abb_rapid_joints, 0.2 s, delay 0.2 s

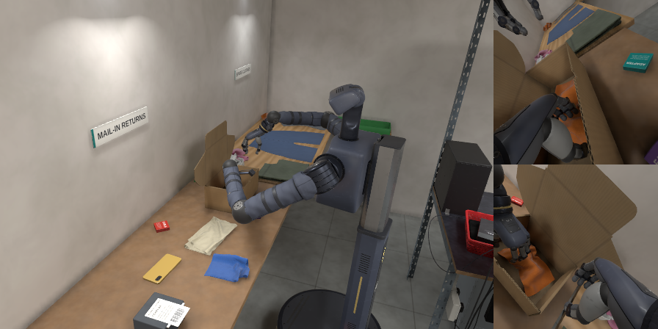R joints 91 50 -85 99 76 -60 25, 603 -184 1013, 2 1 -100, 89 46 2, 40, tips 15 19 124, 21 75 125, 4 74 125, -12 75 121, -27 76 110. L joints 53 23 -56 86 64 -71 -18, 560 32 851, -3 6 -100, -41 91 7, 58, tips 15 -10 124, 21 -83 126, 4 -83 125, -13 -84 122, -28 -86 109. Torso joints 675. Base. Camera -299 1369 1742, 47 -78 -41, -85 -52 3
T_ROB_R: MoveAbsJ [90.5,50.4,-85.3,99.4,75.7,-59.9,25.4], vmax, fine, tool0;
T_ROB_R: g_MoveTo 40.1;
T_ROB_R: Set_thumb [14.9,19.3,124.1];
T_ROB_R: Set_index [20.7,74.6,125.2];
T_ROB_R: Set_middle [4.1,74.3,125.4];
T_ROB_R: Set_ring [-12.4,75.0,121.5];
T_ROB_R: Set_little [-27.3,76.4,109.6];
T_ROB_L: MoveAbsJ [53.0,23.2,-55.9,86.3,64.4,-71.0,-17.6], vmax, fine, tool0;
T_ROB_L: g_MoveTo 58.0;
T_ROB_L: Set_thumb [15.0,-10.4,124.3];
T_ROB_L: Set_index [21.1,-83.2,125.7];
T_ROB_L: Set_middle [3.9,-83.4,125.3];
T_ROB_L: Set_ring [-13.0,-83.8,121.6];
T_ROB_L: Set_little [-27.8,-85.8,109.1];
Set_torso [674.9];
Set_base [0.0,0.0,0.0];

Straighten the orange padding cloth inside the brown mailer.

T_ROB_R: g_MoveTo 40.4;
T_ROB_R: Set_thumb [15.0,19.8,124.3];
T_ROB_R: Set_middle [4.1,74.3,125.3];
T_ROB_R: Set_ring [-12.4,75.1,121.5];
T_ROB_R: Set_little [-27.2,76.5,109.6];
T_ROB_L: MoveAbsJ [52.0,23.2,-56.2,85.6,63.9,-69.8,-18.4], vmax, fine, tool0;
T_ROB_L: g_MoveTo 58.1;
T_ROB_L: Set_thumb [15.0,-10.1,124.3];
T_ROB_L: Set_index [21.1,-82.6,125.7];
T_ROB_L: Set_middle [3.9,-83.6,125.4];
T_ROB_L: Set_ring [-12.9,-83.2,121.6];
T_ROB_L: Set_little [-27.7,-85.3,109.1];
